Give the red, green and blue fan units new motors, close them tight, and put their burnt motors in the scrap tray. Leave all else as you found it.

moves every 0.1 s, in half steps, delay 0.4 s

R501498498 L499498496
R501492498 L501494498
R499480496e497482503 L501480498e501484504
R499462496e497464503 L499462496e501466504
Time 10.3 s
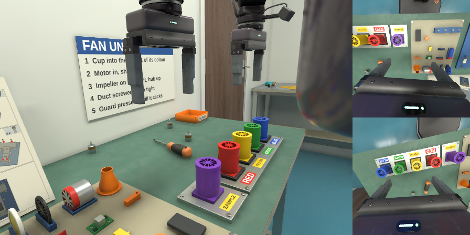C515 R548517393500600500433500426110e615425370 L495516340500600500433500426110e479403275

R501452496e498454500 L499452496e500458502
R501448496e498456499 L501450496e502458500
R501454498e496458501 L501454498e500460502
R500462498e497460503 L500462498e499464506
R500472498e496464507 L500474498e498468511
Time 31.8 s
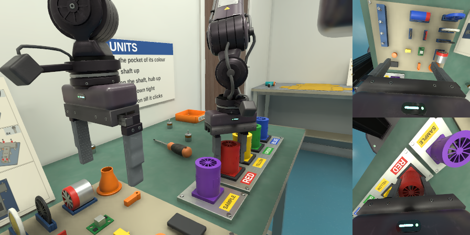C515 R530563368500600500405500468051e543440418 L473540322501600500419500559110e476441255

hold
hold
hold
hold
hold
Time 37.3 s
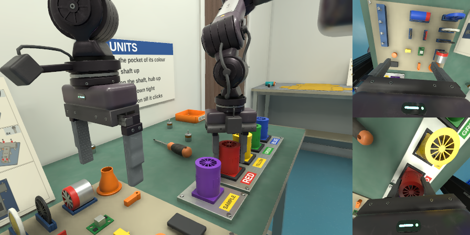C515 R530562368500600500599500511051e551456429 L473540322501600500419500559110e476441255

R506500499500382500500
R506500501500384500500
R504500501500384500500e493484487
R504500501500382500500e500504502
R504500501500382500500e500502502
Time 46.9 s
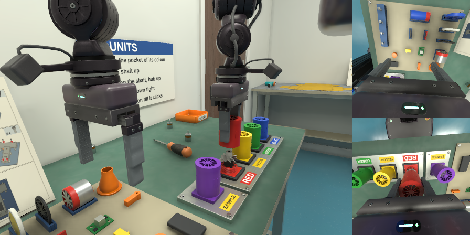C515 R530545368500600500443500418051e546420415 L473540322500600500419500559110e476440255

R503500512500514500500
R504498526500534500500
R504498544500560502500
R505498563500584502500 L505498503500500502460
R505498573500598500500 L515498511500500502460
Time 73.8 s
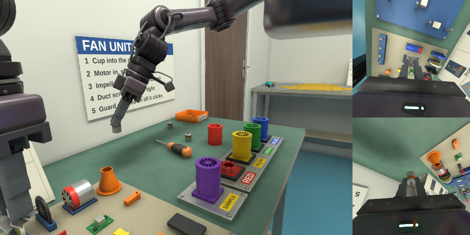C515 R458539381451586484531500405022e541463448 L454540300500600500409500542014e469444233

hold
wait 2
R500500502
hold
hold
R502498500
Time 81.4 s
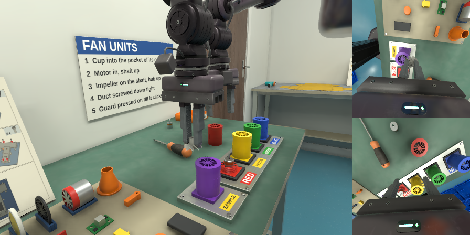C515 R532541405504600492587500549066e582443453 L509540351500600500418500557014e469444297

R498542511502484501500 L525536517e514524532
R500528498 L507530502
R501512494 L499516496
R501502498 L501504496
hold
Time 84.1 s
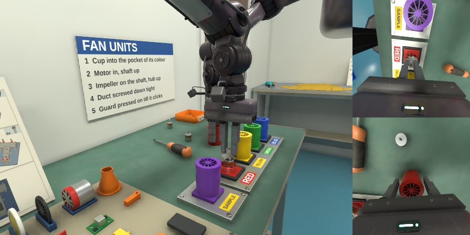C515 R531567422500600500542499591066e582454453 L530556368500600500418500557014e479455327

R500500500500500500500
hold
R500498498
hold
hold
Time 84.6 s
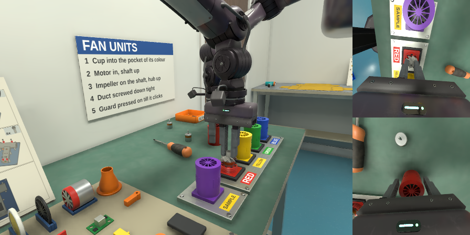C515 R532568422500600500542500591066e583454453 L530558368500600500418500557014e479456327

R500498500500500500495
hold
hold
hold
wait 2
R498498500
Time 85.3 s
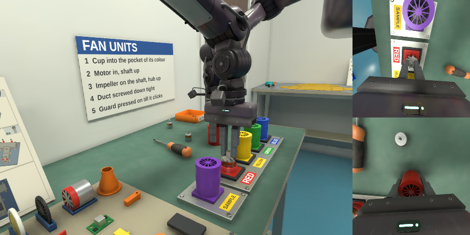C515 R532568422500600500542500591051e583454453 L530558368500600500418500557014e479456327

hold
hold
R500500500
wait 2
L499520496
L499512496
L499504496
L499498496500500500512
L501496496
hold
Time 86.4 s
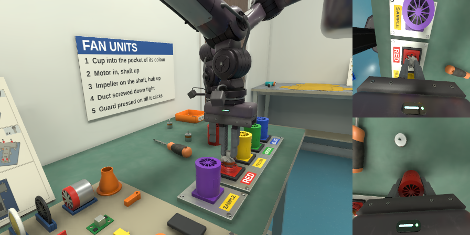C515 R531568423500600500542500591051e583454453 L530558368500600500418500557014e479456327

hold
hold
L500500498
hold
hold
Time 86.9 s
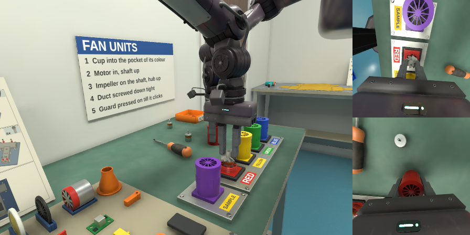C515 R531568423500600500542500591051e583454453 L530557368500600500418500557026e479455327

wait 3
L501500498
hold
hold
R501484498 L501484498
R501464498 L501466496
R500436498e509464504 L496442493e491460490
R501414496e514452505 L488428486e485450479
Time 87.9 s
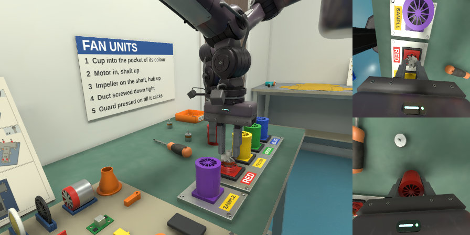C515 R531568423500600500542500591051e583454453 L530557368500600500418500557026e479455327

R500406492500492500500 L466440469e478458452
R500414484500478500500 L445462451e470470425
R498438467500456500500 L430482439e469478407
R499464453501434498500 L420496433
R498484441501414498500 L415500430
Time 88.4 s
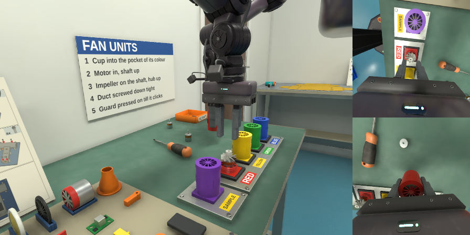C515 R531552423500600500541500591051e586446454 L528544366500600500418500557026e477448324

R497496435500402500500 L417500429
R500500432498400500500 L417500429
R502500432498400500500e448484473 L417500429e512492388
R501500434500398500500 L418500431e519492399
R499498434500398500500 L420498433
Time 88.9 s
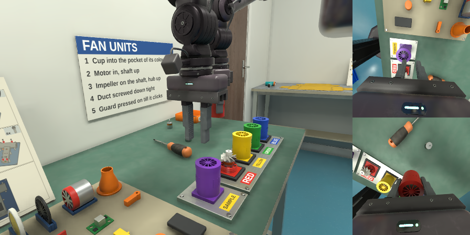C515 R531540411500600500483500599051e583437453 L507541349501600500418500557026e469442297

R499498434500400500500 L425498438
R499500434498398500500 L436500446
R501500434498398500500 L456500461
R501498436498400500500 L474498477
R502498438500402502500e452482448 L490498492
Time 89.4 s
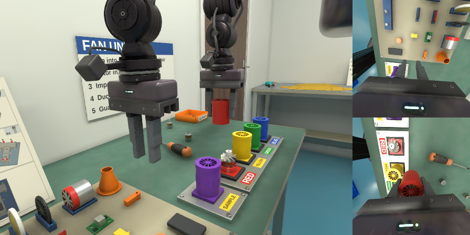C515 R530540393500600500409500541051e569433445 L484541330501600500418500557026e473441266

R502502440500406502500e453484443
R502514450500422500500 L502498501
R501526463498442500500
R502530481498468500500
R501524496500488500500
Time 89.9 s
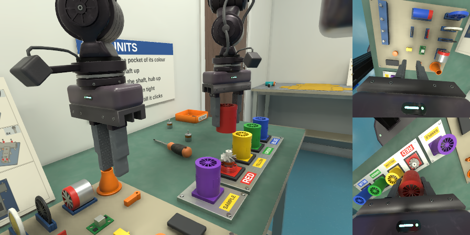C515 R530540375500600500414500449051e555429432 L475541322501600500418500557026e478442255

R502512501
R504504501
hold
hold
hold
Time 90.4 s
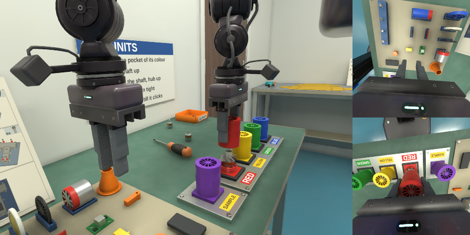C515 R530547368500600500439500421051e548431424 L475541322500600500418500557026e478442255

hold
L502498501
R504498501 L505498503
hold
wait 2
R502512501
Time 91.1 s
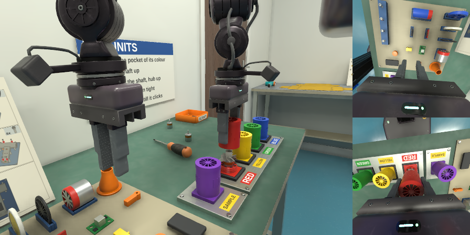C515 R530547368500600500439500421051e548432424 L475541323500600500418500557026e478442255

R502528501
R502544501 L502498501
R504552501
R504542501
R502530500
R502520500
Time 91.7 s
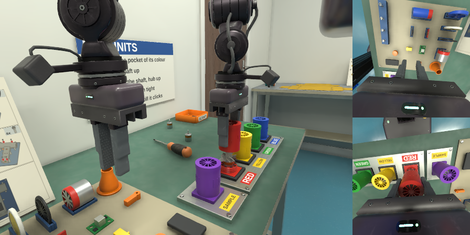C515 R530550368500600500439500421051e547434423 L475541323500600500418500557026e478442255

R502514500500508500500
R504508501500550500500
R502502501500594500500
R502500501500614500500
R502500501500618502500
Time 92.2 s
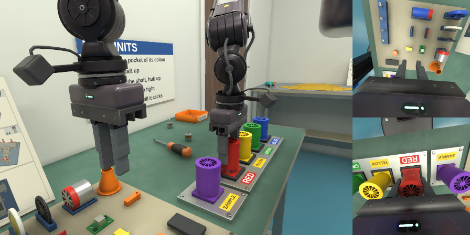C515 R530561368500600500439500421051e545441421 L475541323500600500418500557026e478442256

R502500501500618502500
R502500500500616500500
R502500500500618500500
R502500501500618502500
R502500501500616502500
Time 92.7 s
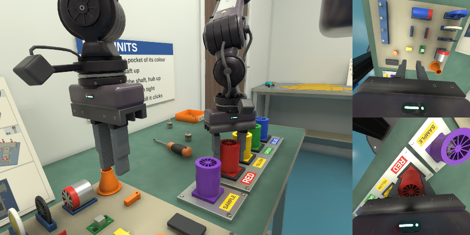C515 R530562368500600500400500491051e548450426 L475541323500600500418500557026e478442256

R500500502500618500500e514530507
R500500502500618500500
R500500502502616501500e509524502
R502502501502616500500e500506498
R502502501500618500500e500502498
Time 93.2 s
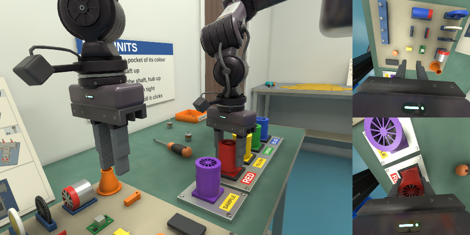C515 R530562368500600500448500585051e553461431 L475541323500600500418500557026e478442256

R502500501502618500500e498500499
R502500501502616500500e500504500
R502502501500616500500e500500500
R502502501500618500500e500502500
R502502501500618500500e500500500
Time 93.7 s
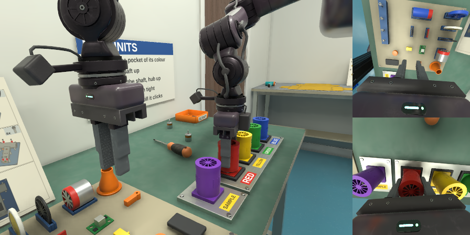C515 R530562368500600499555500584051e555465432 L475541323500600500418500557026e478442256

R502502501500616500500e502504501
R502502501500616500500e500500500
R504502501500618500500e498496500
R504502501500618500500e498498499
R504500501500616500500
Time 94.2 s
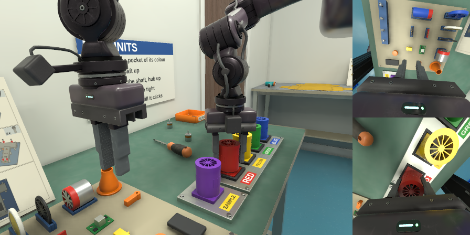C515 R530562368500600500599500487051e555466432 L475541323500600500418500557026e478442256

R504500501500616500500
R504502501500608500510e514524505
R504502501500568500500
R504500501500524500500
hold
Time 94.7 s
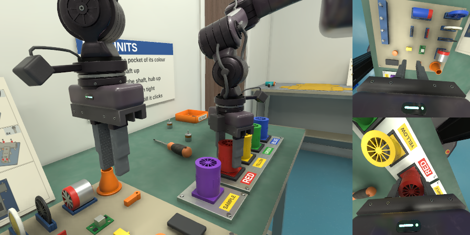C515 R530562368500600500532500405051e556467432 L475541323500600500418500557026e478442256

hold
hold
R502500500500450502500e481462496
R502500500500400502500
R502498500500384500500e480458493
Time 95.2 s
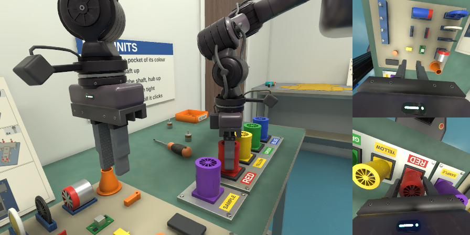C515 R530562368501600500480500402061e558471432 L475541323500600500418500557026e478442256

R504498499500384498500
R502498501500384500500
R502498501500382500500
R502498501500382500500
R502500500500384500500
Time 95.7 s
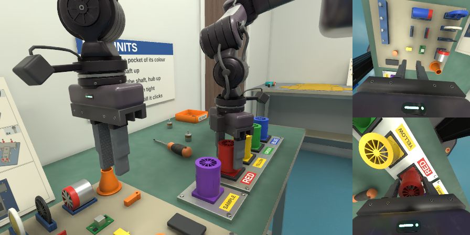C515 R530562368500600500549500413061e553463431 L475541323500600500418500557026e478442255

R502500500500384500500
R502498500500382500500e484462483
R504498499498382500500
R502498501498384500500e485460479
R502498501500384500500
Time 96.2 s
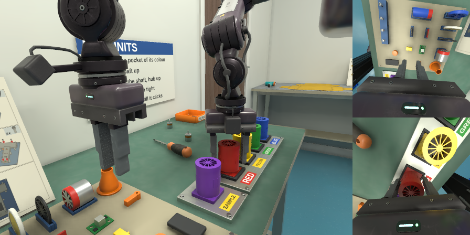C515 R530562368500600500600500505061e549455428 L475541323500600500418500557026e478442256

R502498500500384500500
R502498500500384500500
R504498501500384500500e491474480
R502498501498384500500e499490494
R502500500498382500500e500502502
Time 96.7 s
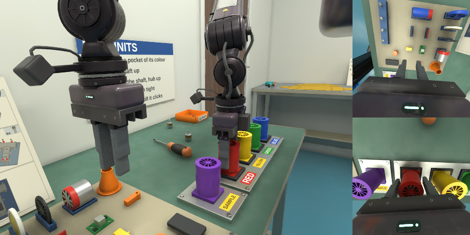C515 R530562368500600500538500592061e545444422 L475541323500600500418500557026e478442256

R502500500500382500500e501502504
R504500499500384500500e500498500
R504498499500384500500e500500500 Le499496502
R502498500500382500500e501500504
R502500501498382500500e500498498
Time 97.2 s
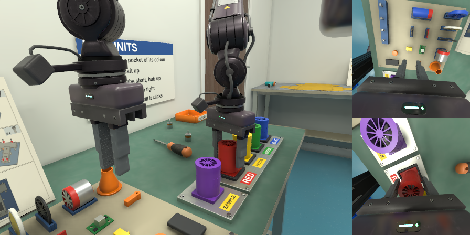C515 R530562368500600500433500575061e543439418 L475540323500600500418500557026e478442256

R502500501500384500500e500498500
R502498500500384500500
R504498499500392500485
R502498501500432502500
R502498500500476500500
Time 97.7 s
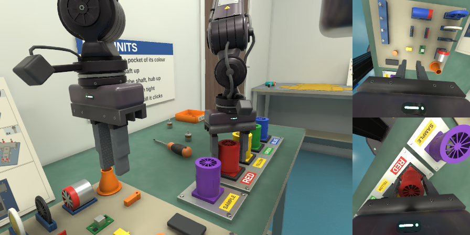C515 R530562368500600500404500473061e543438418 L475541323500600500418500557026e478441256

hold
hold
R502500501
hold
hold
